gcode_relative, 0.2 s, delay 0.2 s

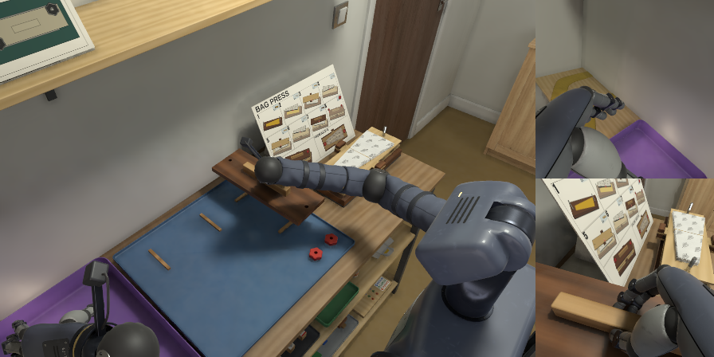R 682 -236 150, 49 -3 -87, -7 -100 -1, 18, tips 14 29 124, 24 62 126, 5 63 125, -10 42 56, -22 42 51. L 536 447 421, 69 -33 -65, -48 -87 -7, 96, tips 15 12 123, 21 -106 124, 4 -106 125, -13 -107 122, -28 -104 102. Camera 66 488 1029, 47 -56 -68, -77 -64 -1

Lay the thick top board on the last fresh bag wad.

T1 G91 G1 X0.0 Y0.0 Z0.0 A0.0 B0.0 C0.0 S3.2
